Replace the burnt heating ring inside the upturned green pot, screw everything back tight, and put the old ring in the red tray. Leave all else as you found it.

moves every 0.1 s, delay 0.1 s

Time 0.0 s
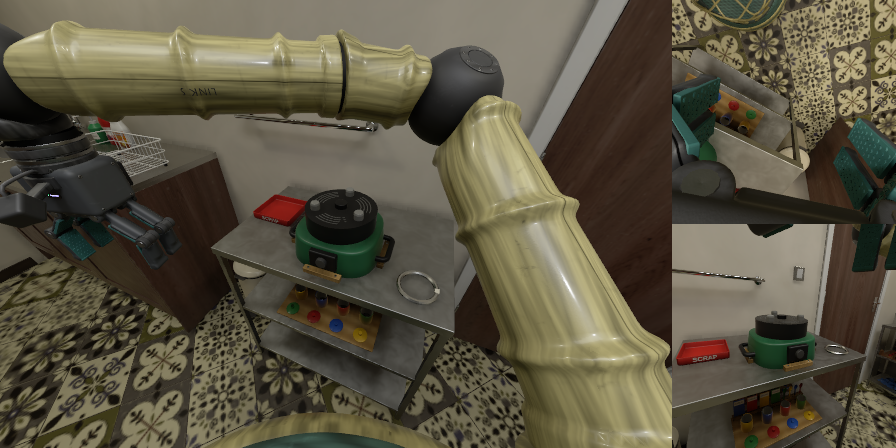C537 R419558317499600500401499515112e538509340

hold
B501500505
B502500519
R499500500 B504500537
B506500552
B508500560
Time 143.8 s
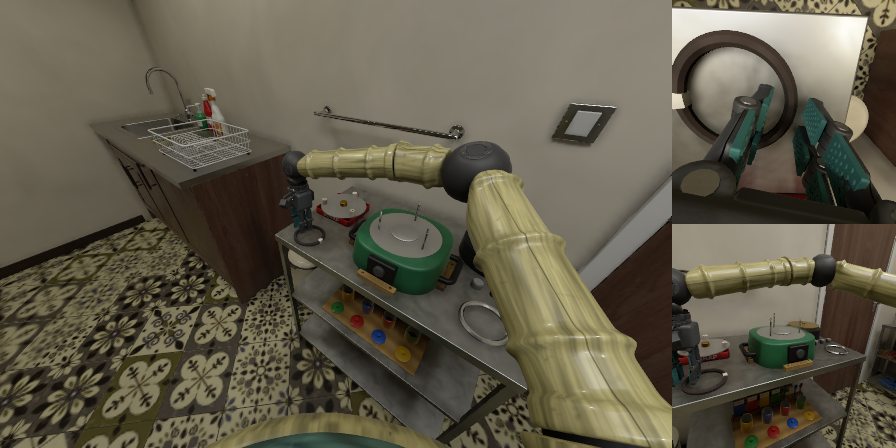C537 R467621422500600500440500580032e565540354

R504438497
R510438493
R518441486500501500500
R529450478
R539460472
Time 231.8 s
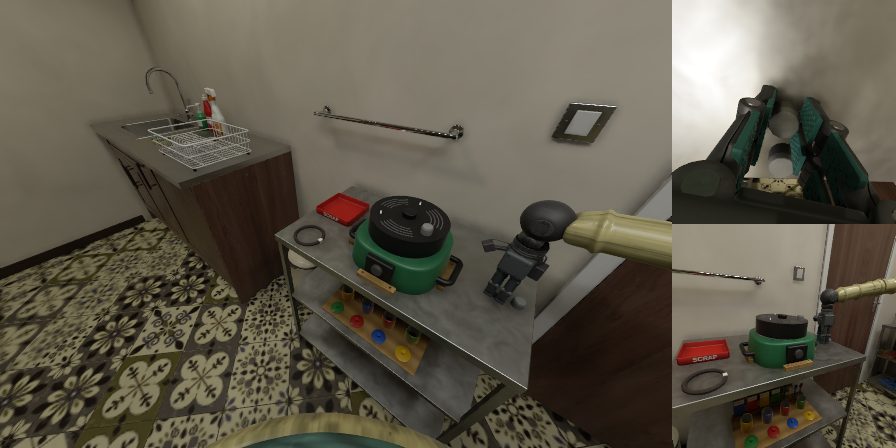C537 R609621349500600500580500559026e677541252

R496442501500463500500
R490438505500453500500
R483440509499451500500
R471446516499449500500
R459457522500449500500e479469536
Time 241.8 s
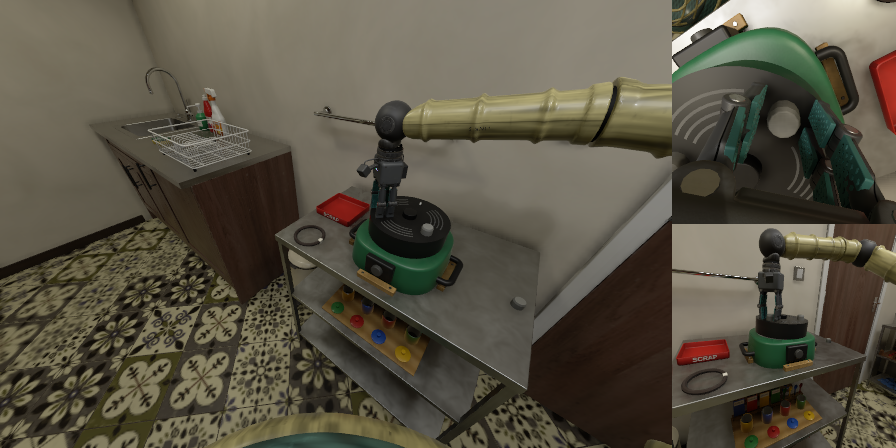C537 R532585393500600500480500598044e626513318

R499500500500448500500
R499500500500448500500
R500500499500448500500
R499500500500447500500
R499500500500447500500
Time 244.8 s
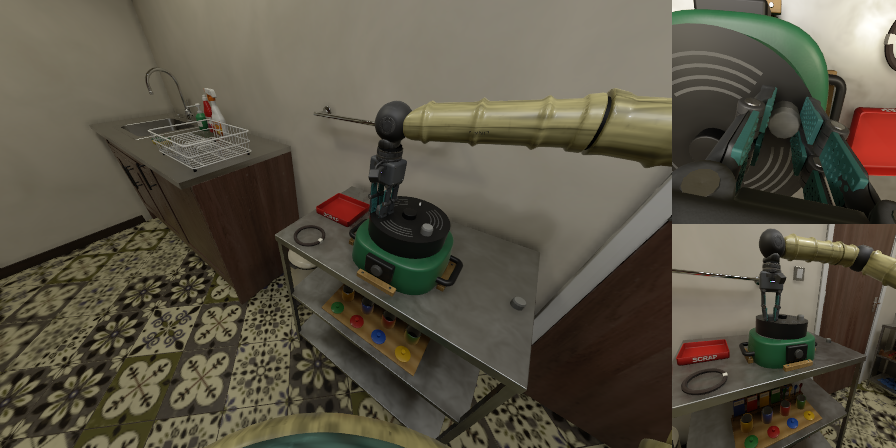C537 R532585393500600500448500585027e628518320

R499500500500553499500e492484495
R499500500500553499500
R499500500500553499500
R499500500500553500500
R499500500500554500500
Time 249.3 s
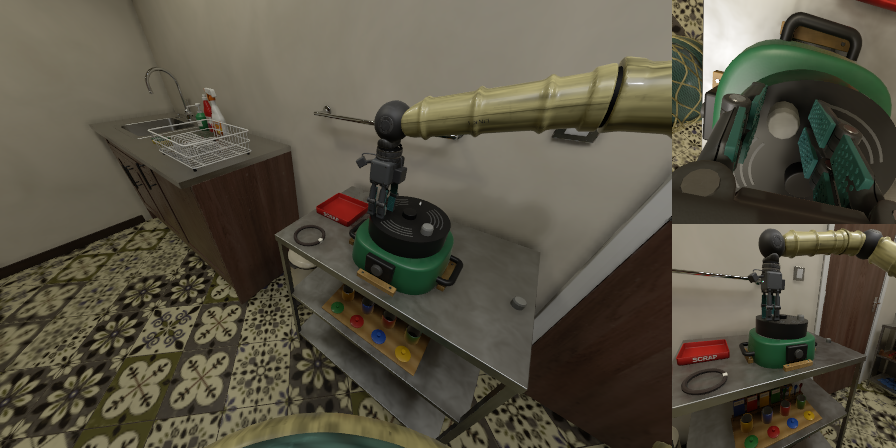C537 R532585393500600500560500580044e622505315

R500501500500447500500
R500500500500447500500
R499500500499448500500
R499500500499447500500
R499500500500447500500
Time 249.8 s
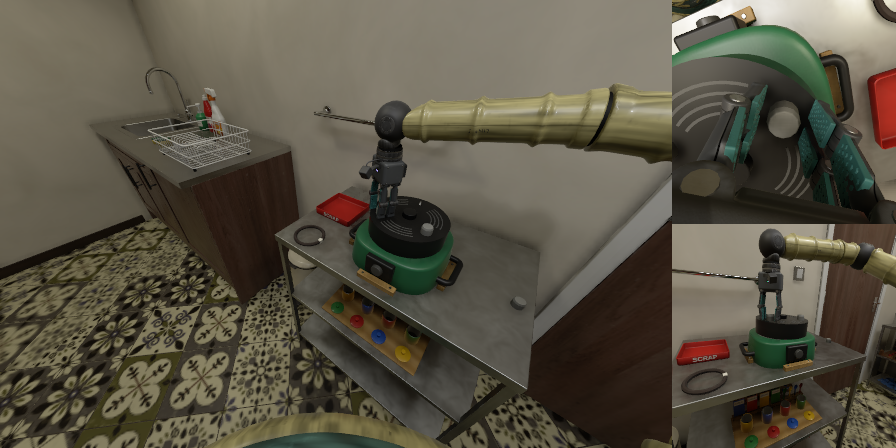C537 R531585393500600500465500594044e627516319

R500500500500447500500
R500500499499448500500
R499500500500447500500
R499500500500448500500
R499500500500447500500
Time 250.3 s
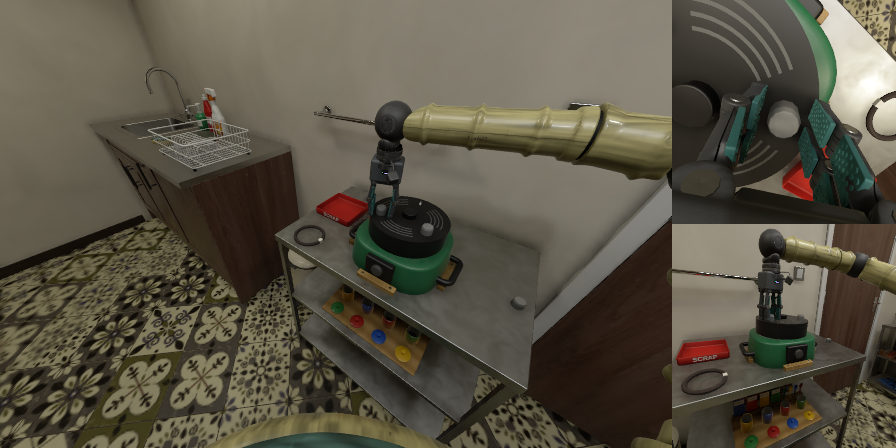C537 R531585393500600500402500522044e630525322

R500500500500447500500
R500500500499447500500
R500500499499447500500
R499500500500456500500
R499500500500476500500
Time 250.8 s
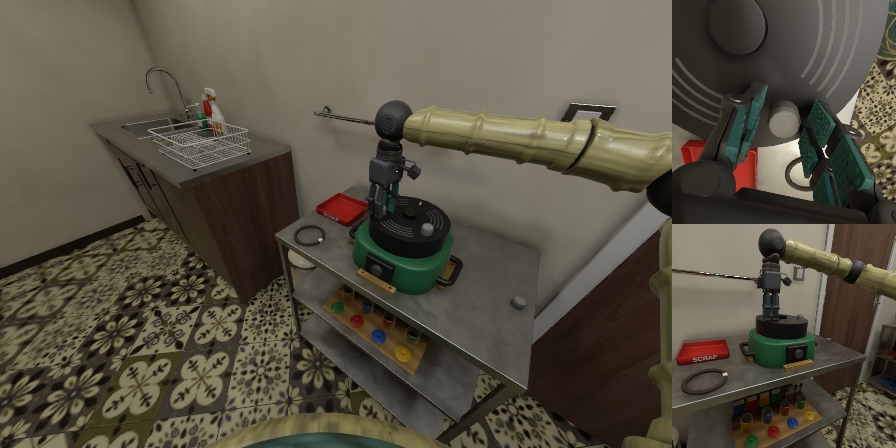C537 R531585392500600500428500431044e631532325

hold
hold
R500500500
R500500500500500500460
R500500500500500500460
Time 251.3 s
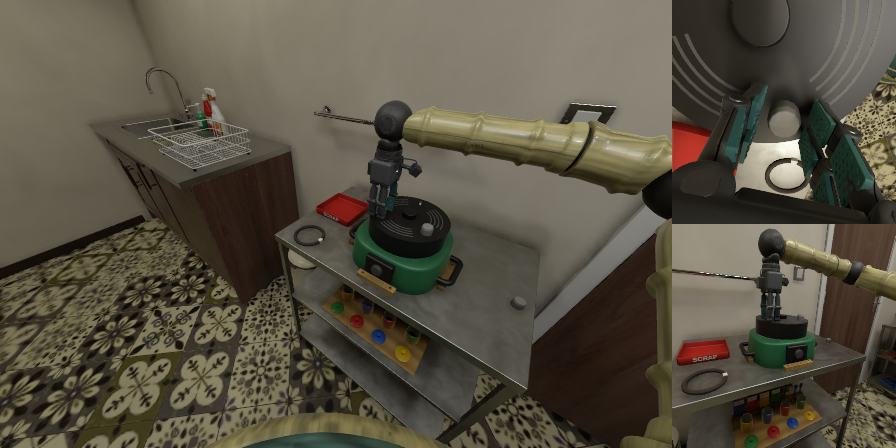C537 R531585393500600500437500422043e631534325

R500500500500500500462
hold
R500500500501509500500
R500500500501529500500
R500500500500546499500
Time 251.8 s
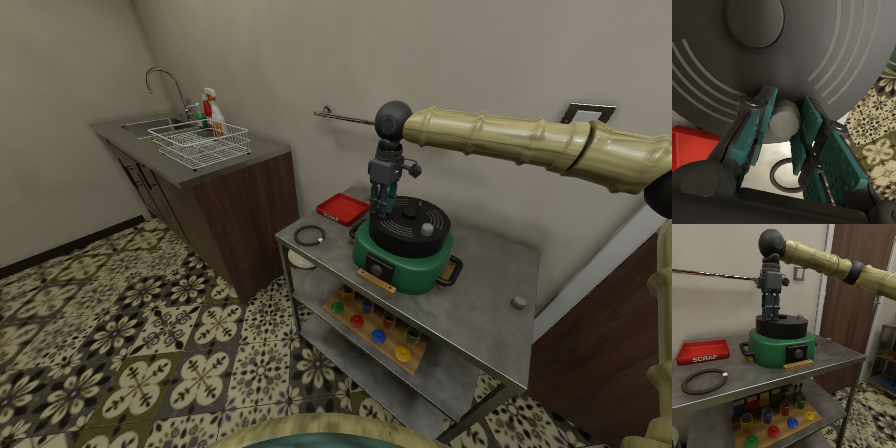C537 R531585393500600500429500430026e631533325

R500500500500552499500
R500500499500553499500e497488496
R500500499500553499500
R499500499500552499500
R499500499500552499500
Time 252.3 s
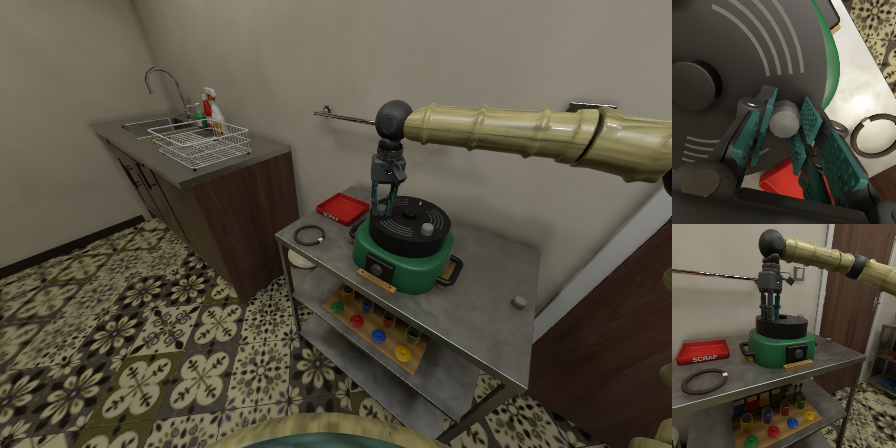C537 R532584393499600500402499519026e630526323

R499500499500553499500
R499500499500553499500
R499500500500553499500
R499500500500552499500
R499500500500553499500
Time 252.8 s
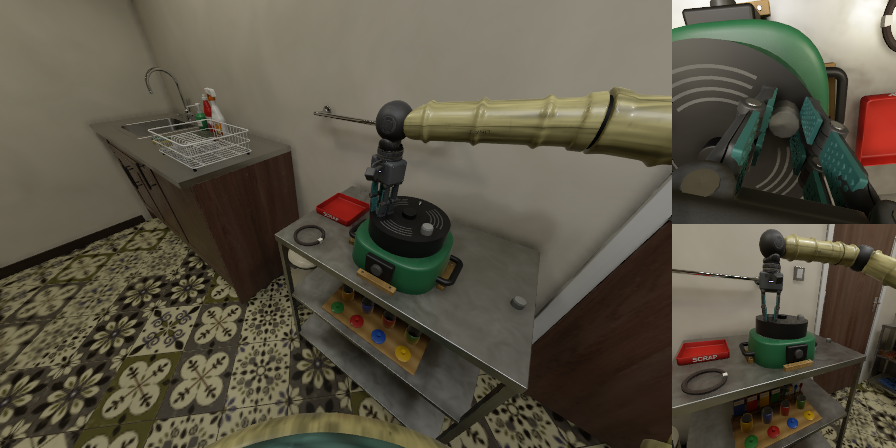C537 R532585393499600500471499596026e627515319

R499500500500553499500
R499500500499553499500
R499500500499553499500
R499500500499554499500e489481495
R499500501500555500500
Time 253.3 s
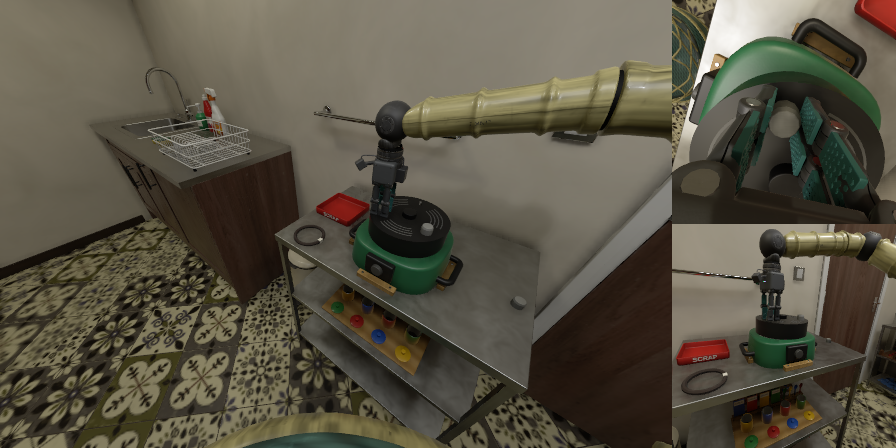C537 R532585392500600500557500582026e623506316

R499500501500556500500
R499500501500555500500
R499500501500555500500
R499500501500556500500
R499500501500557500500
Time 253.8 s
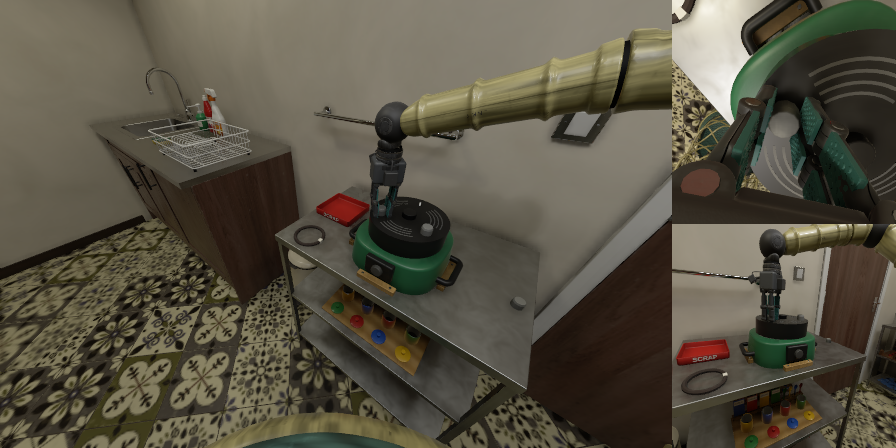C537 R532585392500600500600500493026e615495312

R499500501500557500500
R500500501500558500500
R500500501500558500500
R500500501500559500500e464472487
R500500501500558499500
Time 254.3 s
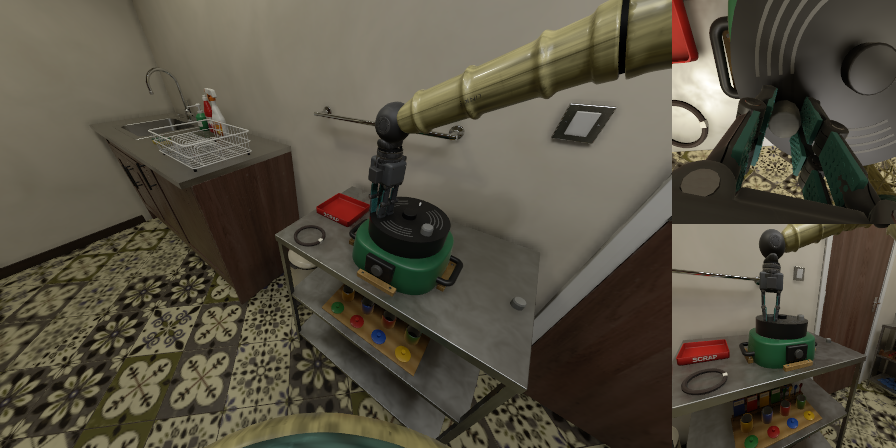C537 R532585393500600500540500409026e602482306

R500500501500558499500
R500500500500559499500
R500500500500558499500
R500500500499558499500
R500500500500543499500
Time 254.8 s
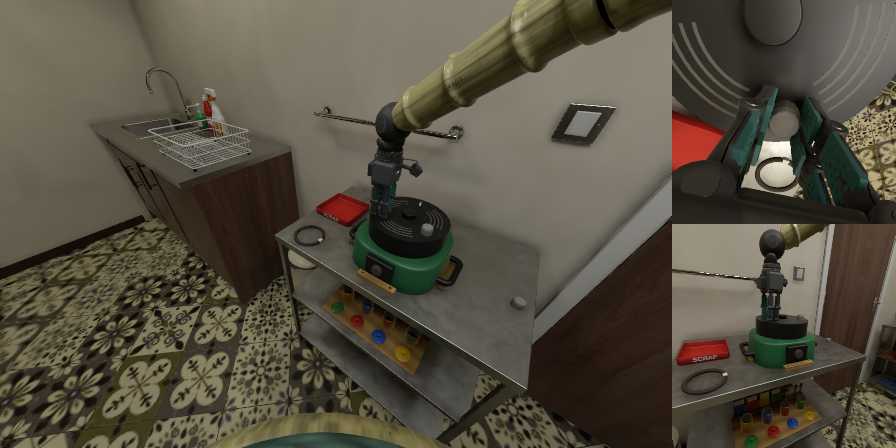C537 R532585393500600500437500422026e580469299

R500500500500520499500
hold
hold
R500500500500500500518
hold
